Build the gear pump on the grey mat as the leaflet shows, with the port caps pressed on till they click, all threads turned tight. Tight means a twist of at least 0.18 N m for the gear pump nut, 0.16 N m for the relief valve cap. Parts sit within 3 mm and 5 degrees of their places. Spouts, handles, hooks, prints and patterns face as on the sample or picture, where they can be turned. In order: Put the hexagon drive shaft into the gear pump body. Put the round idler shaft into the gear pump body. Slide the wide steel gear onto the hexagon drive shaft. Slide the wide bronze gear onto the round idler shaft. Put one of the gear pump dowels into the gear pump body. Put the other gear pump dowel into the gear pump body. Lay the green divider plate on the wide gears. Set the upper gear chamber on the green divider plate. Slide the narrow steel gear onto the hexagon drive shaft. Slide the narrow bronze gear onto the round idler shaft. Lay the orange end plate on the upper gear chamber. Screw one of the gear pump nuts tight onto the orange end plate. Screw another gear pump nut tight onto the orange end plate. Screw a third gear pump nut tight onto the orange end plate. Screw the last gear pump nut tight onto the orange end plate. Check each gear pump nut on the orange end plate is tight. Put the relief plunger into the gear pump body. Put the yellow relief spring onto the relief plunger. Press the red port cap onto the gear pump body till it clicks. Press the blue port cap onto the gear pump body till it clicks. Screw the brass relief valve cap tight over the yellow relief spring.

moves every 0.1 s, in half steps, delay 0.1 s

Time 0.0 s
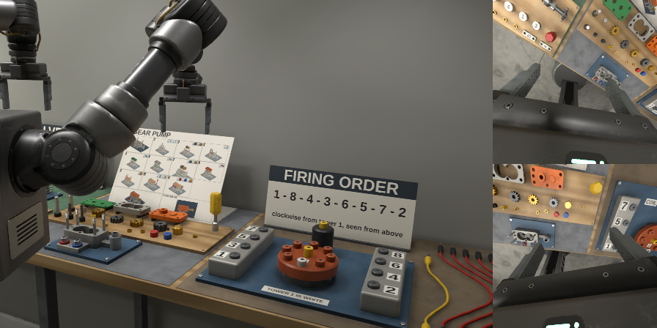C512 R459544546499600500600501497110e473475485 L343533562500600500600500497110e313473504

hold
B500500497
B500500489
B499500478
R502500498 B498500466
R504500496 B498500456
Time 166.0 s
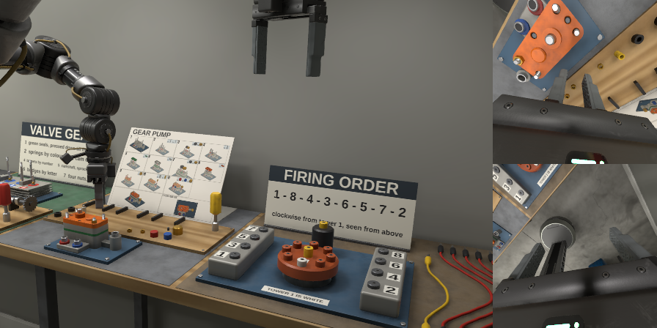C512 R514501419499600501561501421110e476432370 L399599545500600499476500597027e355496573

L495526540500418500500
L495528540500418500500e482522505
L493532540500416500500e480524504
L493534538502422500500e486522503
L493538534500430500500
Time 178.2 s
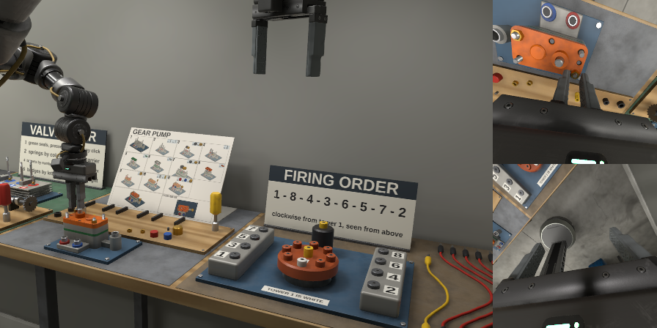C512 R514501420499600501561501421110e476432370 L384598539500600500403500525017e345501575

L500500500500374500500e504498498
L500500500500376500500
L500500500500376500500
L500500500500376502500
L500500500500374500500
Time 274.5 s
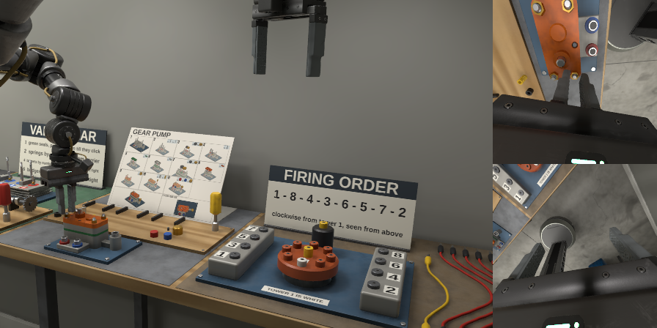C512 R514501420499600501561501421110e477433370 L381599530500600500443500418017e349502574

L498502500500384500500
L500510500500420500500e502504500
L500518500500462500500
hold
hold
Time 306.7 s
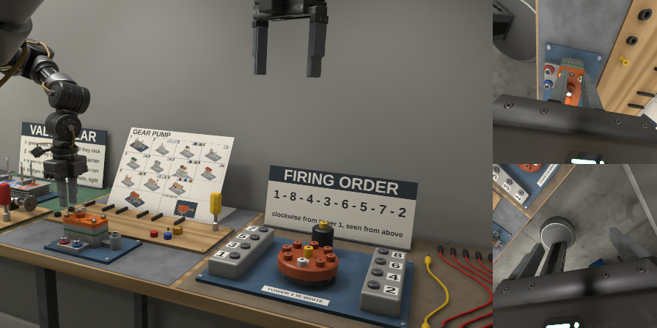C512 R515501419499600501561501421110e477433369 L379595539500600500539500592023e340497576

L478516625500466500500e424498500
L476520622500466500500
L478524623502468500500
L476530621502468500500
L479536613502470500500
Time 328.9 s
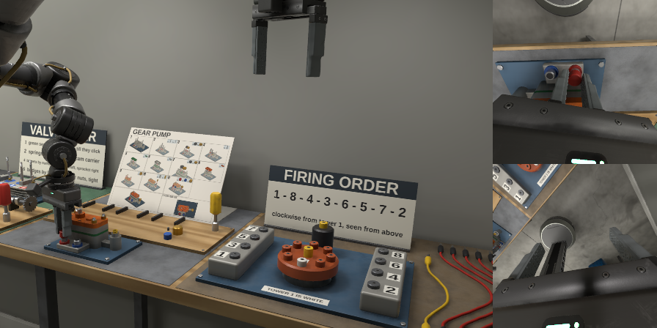C512 R514501419499600501561501421110e477433370 L382610519499600500421500561022e362514570

L500512502
L500512500
L500512500
L500510500
L500510500
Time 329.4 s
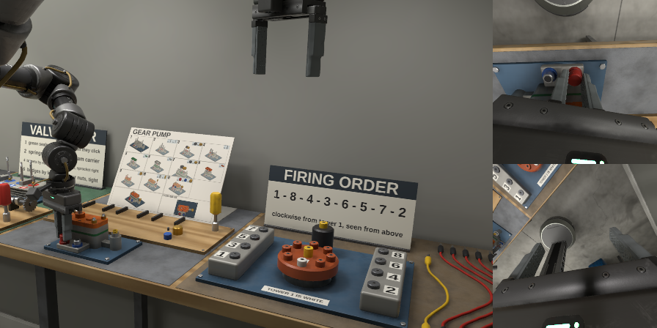C512 R514501420499600501561501421110e477433370 L382613519499600500421500561022e361517570

L500512500
L500516500
L500518500
hold
L500502500
hold
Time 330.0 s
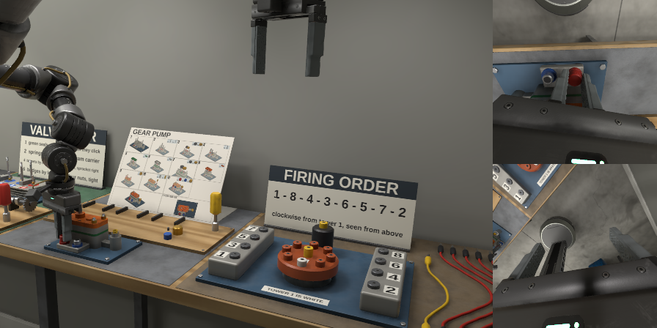C512 R514501419499600501561501421110e477433370 L382613519500600500421499561022e361517569

hold
hold
hold
hold
L500500500500500500510
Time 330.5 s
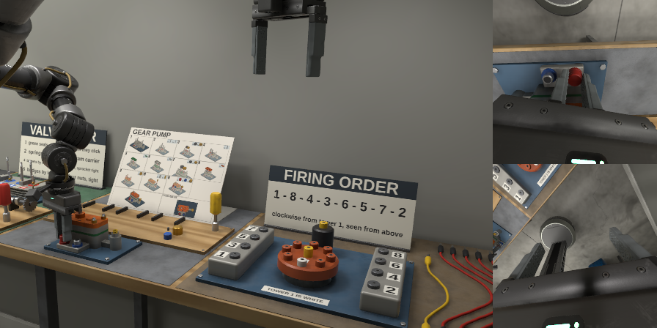C512 R514501419499600501561501421110e477433370 L382613519500600500421500561022e361517570

L500500500500500500507
hold
hold
L500494498
L500480500
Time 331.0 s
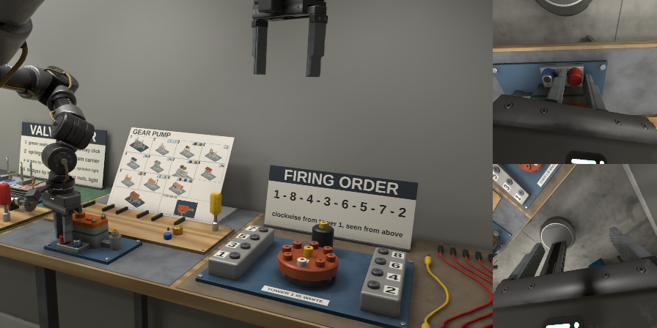C512 R514501420499600501561501421110e477433370 L382614519500600500421500561029e361517570

L502456500
L506430502
L516416505500500500506
L533416511
L555430516
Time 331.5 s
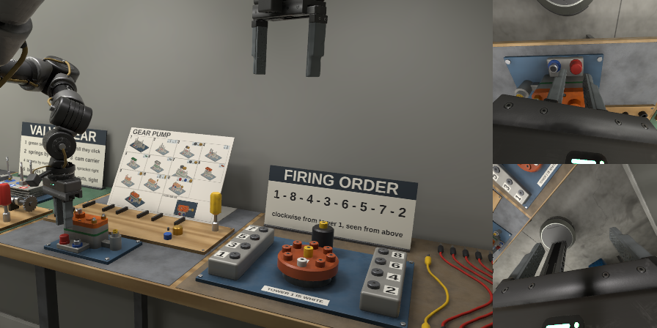C512 R514501420499600500561501421110e477433370 L383602520500600500421500561029e362508570

L578450524e527440490
L598472532e533460487
L609492537
L613508537
L613522537
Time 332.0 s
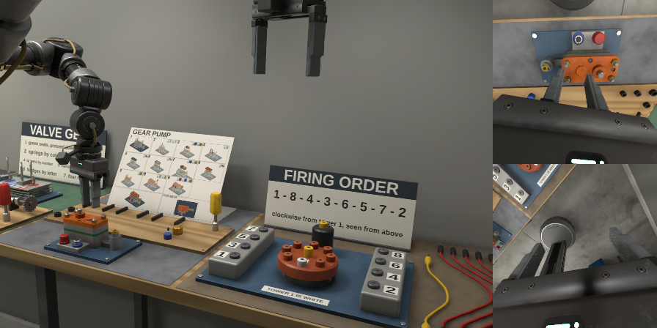C512 R514501419499600500561501421110e477433369 L402591525500600500421500561035e369496568

L611532537
L611540537
L607546537
L604550534
L598552532
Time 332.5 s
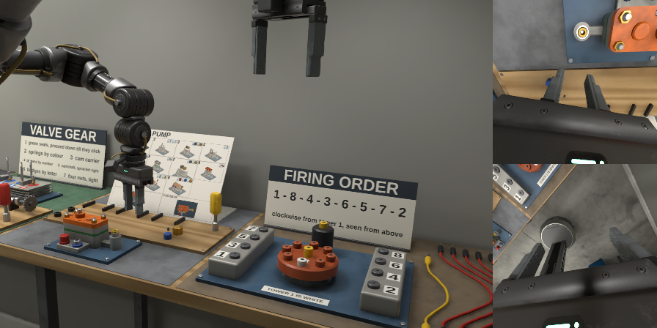C512 R514501420499600500561501421110e477433369 L428599534499600500421500561035e382502561

L584552529
L565548521
L541540515
L523528508
hold
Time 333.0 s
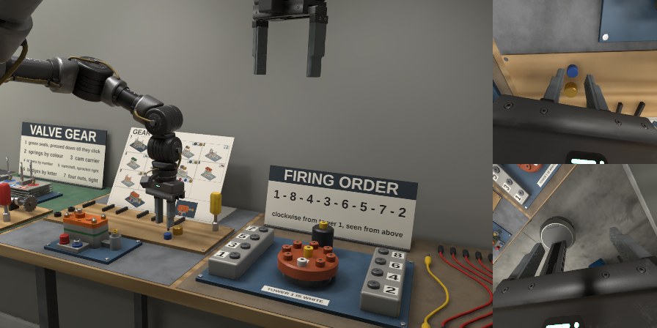C512 R515501419499600501561501421110e477433369 L445609540499600500421500561035e394510550

hold
hold
hold
hold
L500508502
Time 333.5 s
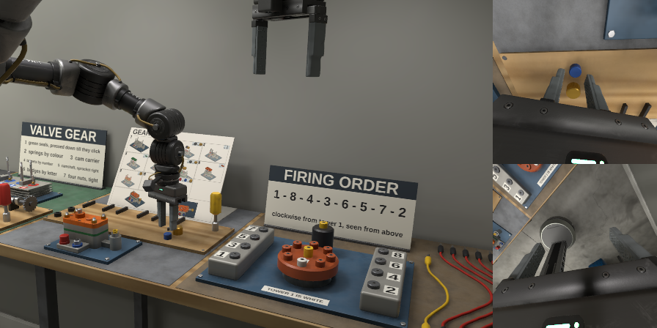C512 R514501419499600501561501421110e477433369 L447611540500600500421500561035e395511549

L498518502
L498528500
L500530500
L500528500
L500520500
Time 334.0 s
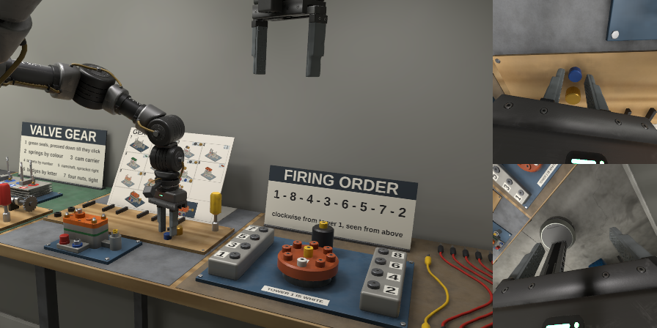C512 R514501420499600501561501421110e477433369 L447616540500600500421500561035e396514548

L500510500
hold
hold
L500500500500500500465
hold
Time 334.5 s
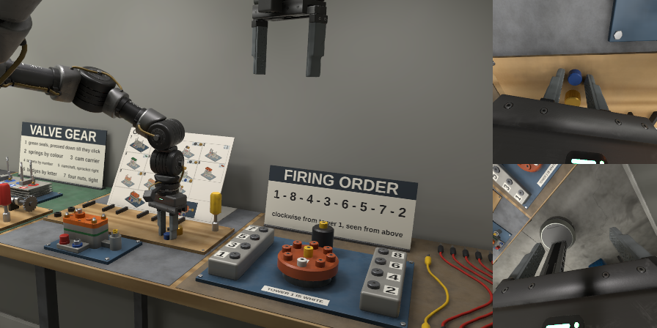C512 R514501419499600501561501421110e477433369 L447618540500600500421500561035e396516548

hold
hold
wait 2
L492486495e495484510
L483472491e486468519
L461450483e467456537
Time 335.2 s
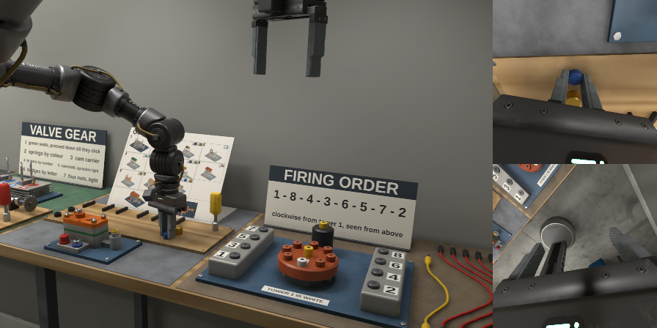C512 R514501420499600501561501421110e477433369 L447617540500600500421500561022e396516548

L438438473
L419430463
L407430458
L401436454
L400440452
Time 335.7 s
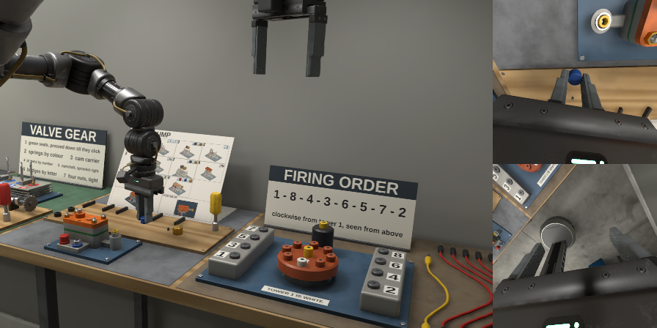C512 R514501420499600501561501421110e477433370 L433604534500600500421500561022e385505558

L396450450e453466530
L394458449e460468523
L392474449
L394492451
L407518458
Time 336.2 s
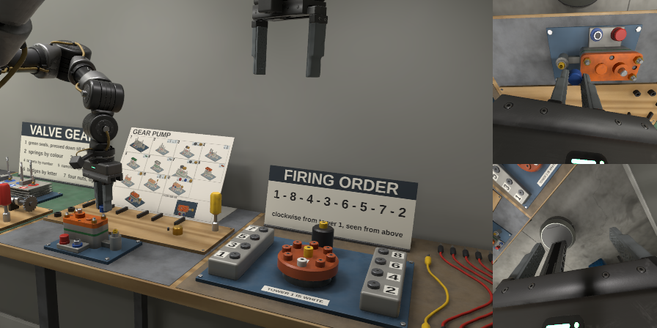C512 R514501419499600501561501421110e477434370 L406593521501600500421500561022e375498565

L426542466
L452564476
L473574486
L486566495
L494548498
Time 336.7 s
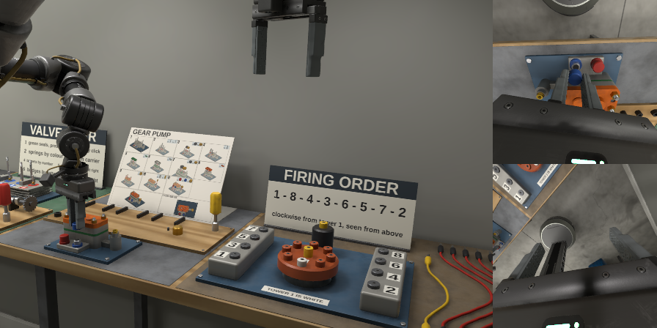C512 R514501419499600501561501421110e477433370 L393605515499600500421500561022e373509566

L498524500
L500510500
hold
hold
hold
L500502500
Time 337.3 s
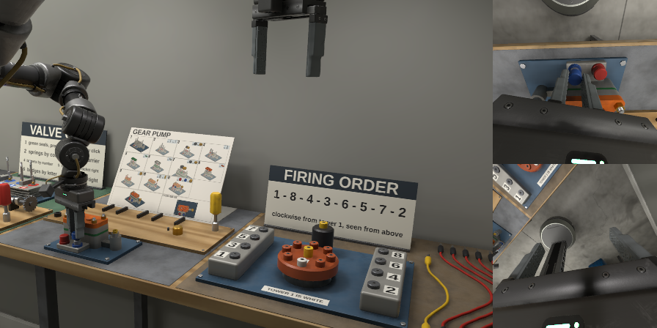C512 R514501419499600501561501421110e477433370 L392609515500600500421500561022e372515566

L500506500
L502510500
L502510500
L500510500
L500510500
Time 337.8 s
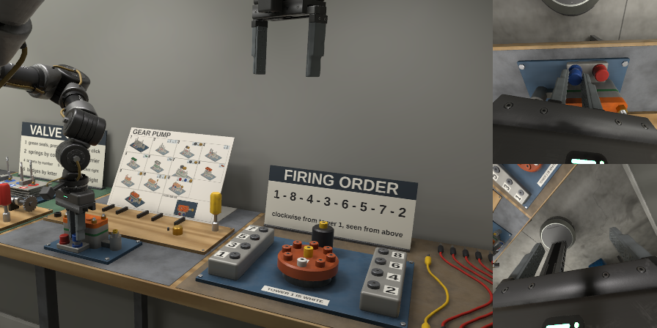C512 R514501419499600501561501421110e477433370 L393611515500600500421500561022e372516565

L500512500
L500516500
L500520500e498512498
L500522500e496512500
L500514500e498506500
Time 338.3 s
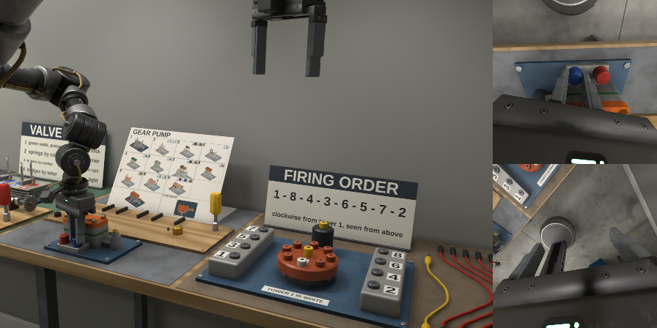C512 R514501419499600501561501421110e477433370 L393613515500600500421499561022e372517565

L500514500
L500516500
hold
L502502502
L500500500
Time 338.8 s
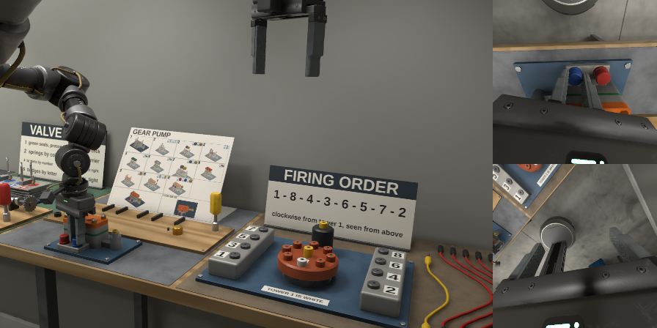C512 R514501419499600501561501421110e477433370 L393614515500600501421500561022e371517565

hold
hold
hold
hold
L500500500500500500510
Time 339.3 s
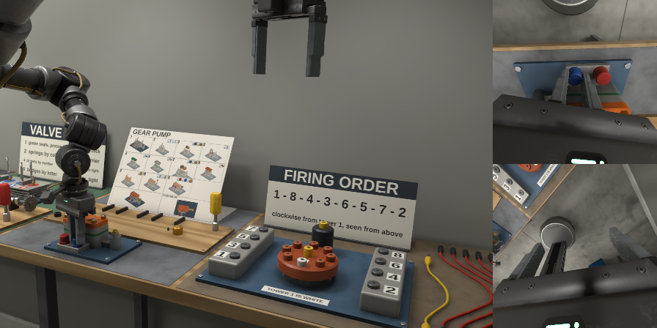C512 R514501419499600501561501421110e477433370 L393614515500600500421500561022e372517565

L500500498500500500507
hold
hold
L500498500
L500486500
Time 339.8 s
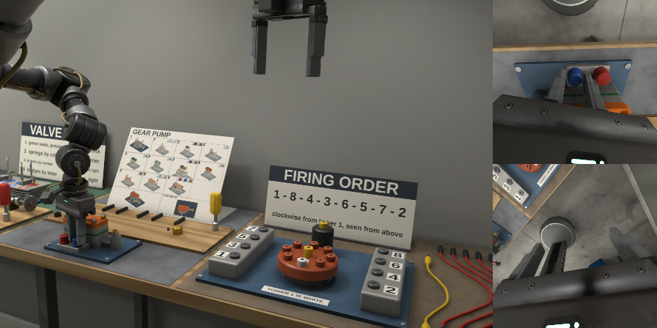C512 R514501419499600501561501421110e477433370 L393614515500600500421500561029e372517565

L500468502
L506440502500498500500
L513420507500494500513
L529416516500484500500
L546426528500476500500
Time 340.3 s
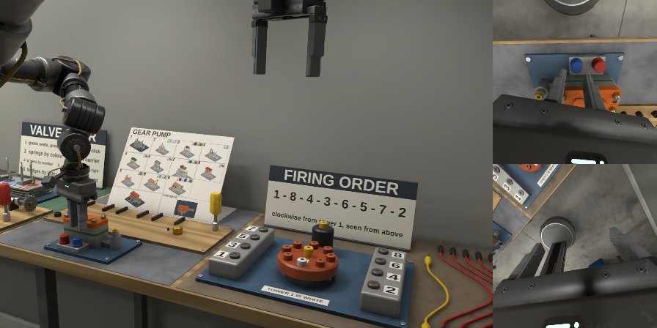C512 R514501420499600500561501421110e477433370 L394602516500600500419500559035e372510566

L563446539500466500500
L577464544500462500500e506458498
L581484547500458500500e512476495
L582496549500458500500e519490489
L582508549500458500500e523504488
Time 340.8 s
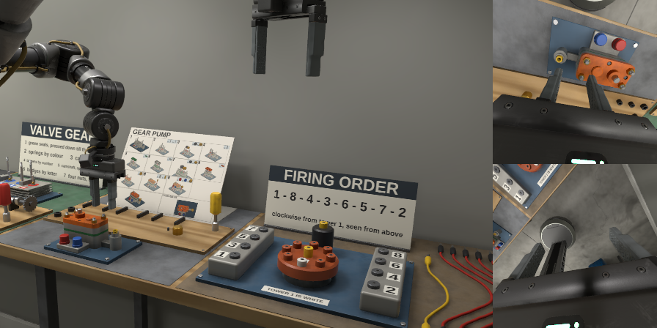C512 R514501420499600500561501421110e477433370 L408592524500600500407500537042e373498566

L582514549500458498500
L582520549500458498500
L582524549500458498500
L583530547502458500500
L583534547502458500500
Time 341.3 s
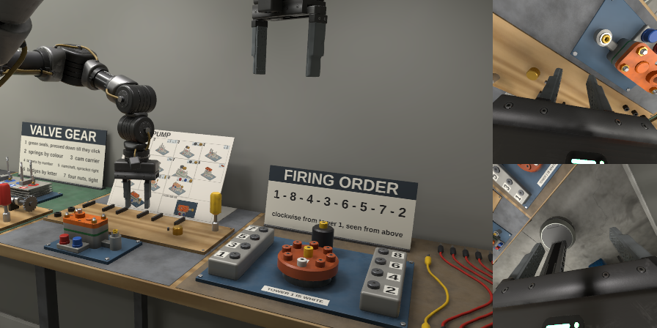C512 R514501420499600501561501421110e477433370 L429596537500600499400500500042e380501562

L583540547502458500500
L581542547500458498500
L573544542500462498500
L561544537502468498500
L544538526502478498500
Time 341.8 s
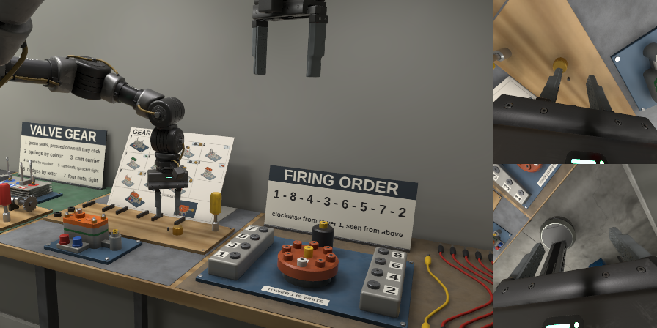C512 R514501419499600501561501421110e477433370 L448605547500600499405500468042e392509553

L529530516502486498500
L513518509
R498500500
L500502500500500500500
hold
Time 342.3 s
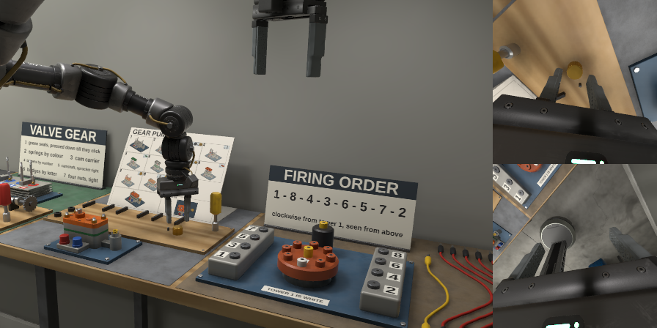C512 R514501419499600501561501421110e477433370 L453610550500600500408500460042e398514546

hold
hold
L498502500500496500500
L498504500500492500500
L498510500500484500500
L500516502500482500500
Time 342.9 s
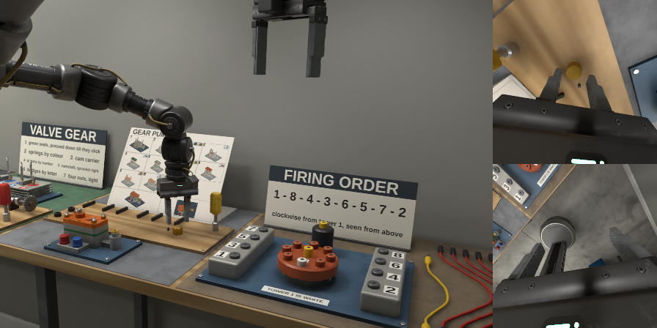C512 R514501419499600501561501421110e477433370 L453611550500600500410500457042e398515546

L500526502500484500500
L500532500500490500500
L500530498
L500522500
hold
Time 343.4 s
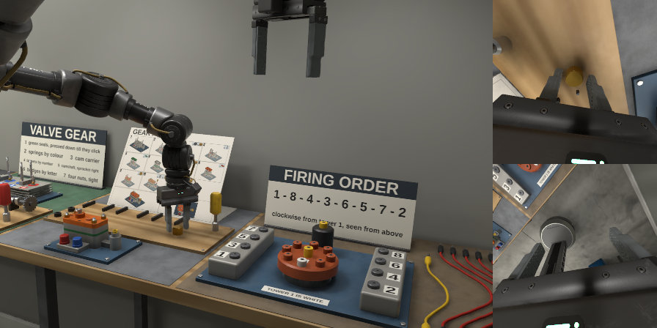C512 R514501420499600501561501421110e477433370 L453617550500600500414500448042e399519544

hold
L500500500
L500500500500500500460
L500500500500500500460
L500500500500500500460
L500500500500500500461
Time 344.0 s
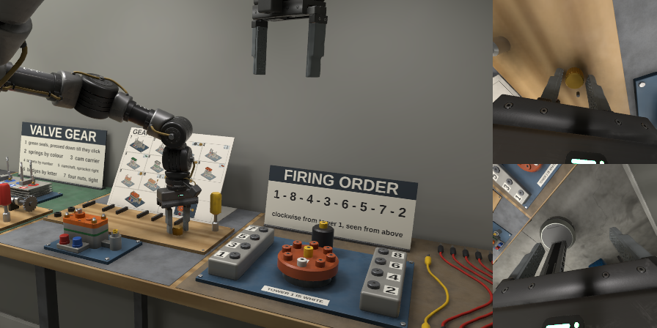C512 R514501420499600501561501421110e477433370 L453618550500600500414500448032e399520544

hold
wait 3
L494490498500496500500
L489478491500492500500
L477466482500484500500e475472534
L466462471500474500500
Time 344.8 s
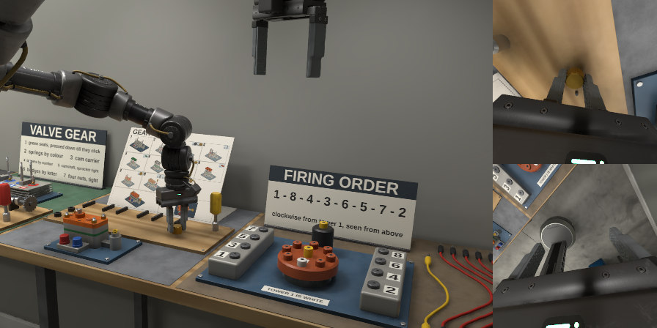C512 R514502420499600501561501421110e477433370 L452616550500600500416500446029e398519545

L455460464500466500500
L451462460500462500500
L449466458500460500500e457488537
L449468458500460500500e468480530
L447472458498460500500e474470526
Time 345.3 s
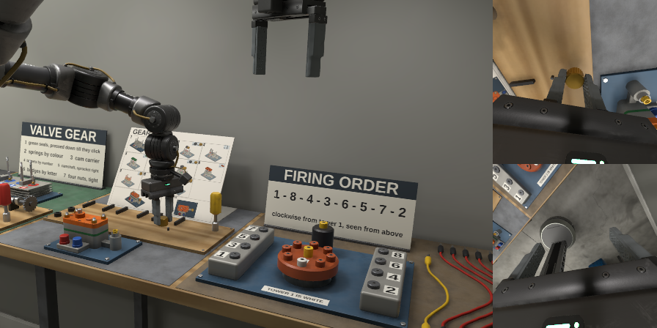C512 R514501420499600501561501421110e477433370 L442608542501600501432501427029e388515555

L447474458498460502500e476466522
L447478458498458502500e483470517
L449478458500458502500e485472513
L449482458500458500500e487476511
L447486458500460500500e485486511
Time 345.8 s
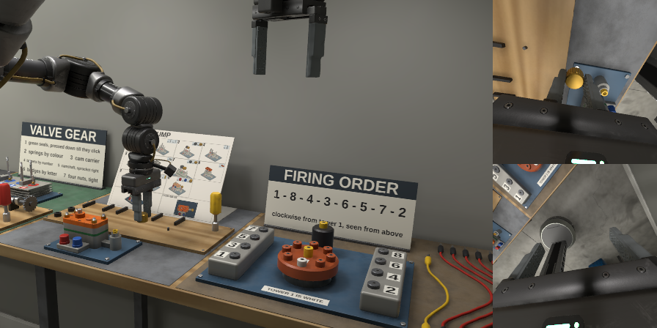C512 R514501420499600501561501421110e477433370 L430602532500600501460501408029e383508560

L449492460498460500500e487490509
L451496460498462502500e498488502
L459508465500468502500e500498500
L466516471500474500500e500508500
L479524480500484500500
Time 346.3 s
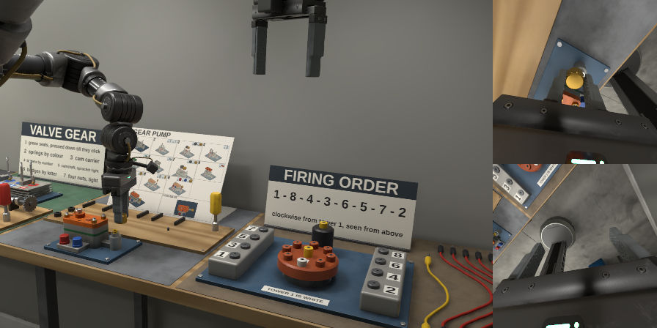C512 R514501420499600500561501421110e477433369 L419600523500600501490501401029e381505561

L489526491500490500500
L496516498
hold
L500502500
hold
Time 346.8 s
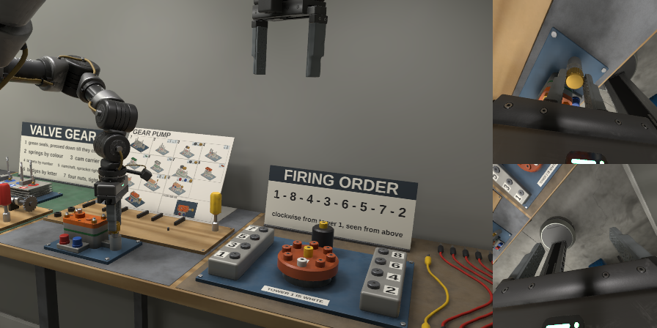C512 R514501420499600500561501421110e477434370 L416605520500600501498501400029e381509561

hold
L500502500
L502506502
L502510502
L502510500
L500510500
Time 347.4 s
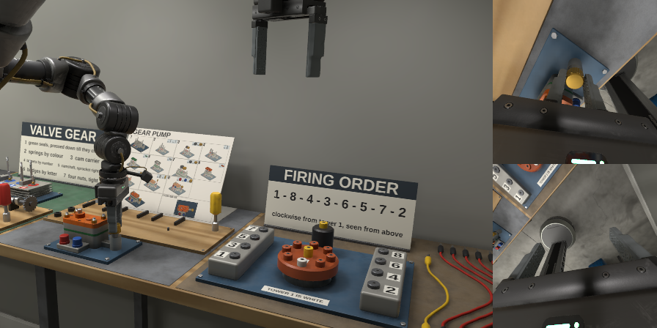C512 R514501420499600501561501421110e477434370 L416606520500600501498501400029e381510561

L500512500
L500510500
hold
L500500500
hold
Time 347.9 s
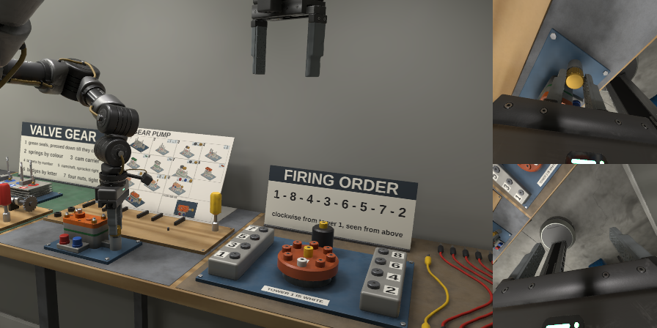C512 R514501419499600501561501421110e477434370 L416608520500600501498501400029e381511561

hold
hold
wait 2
L500500500500544500504
L500500500500588500500
L500500500500618500500
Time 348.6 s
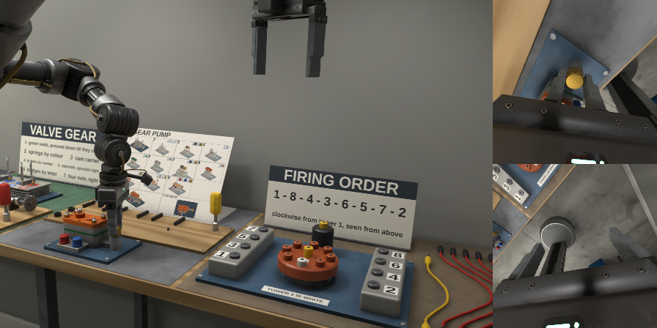C512 R514501419499600501561501421110e477434370 L416608520500600501491501400029e381511561

L500500500500622500500e508480497
L500500500500624500500
L500500500500626500500
L500500500500622500500
L500500500500622500500e511482493
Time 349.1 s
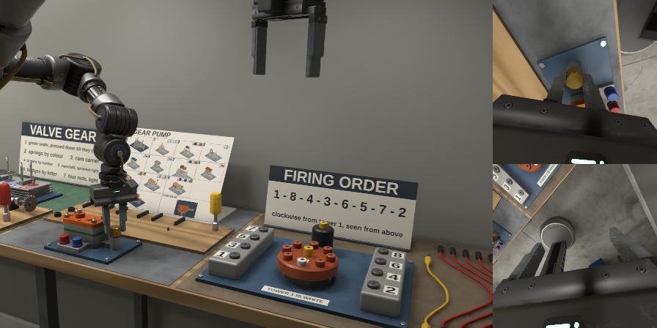C512 R514501419499600501561501421110e476434370 L416608520500600500412501452029e383507560

L502500502500624500500
L502500502500624500500
Re500500498 L502500502500624500500e511480493
L502500500500624500500
L502500500500624500500
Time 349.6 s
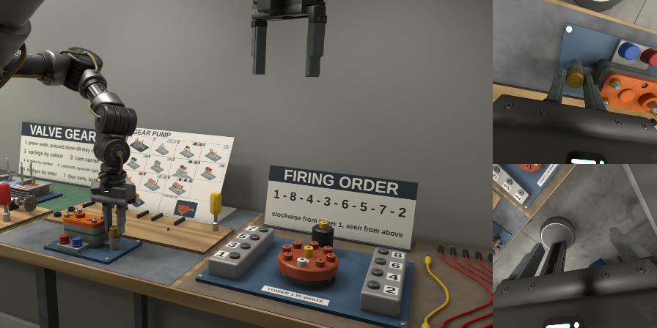C512 R514501419499600501561501421110e477434370 L416608520500600500412501547029e384503559

Re500500502 L504500500500618500500e502500498
L504500500500592500500
L504500500500566498500
L504500500500548498500
L504500500500542498500
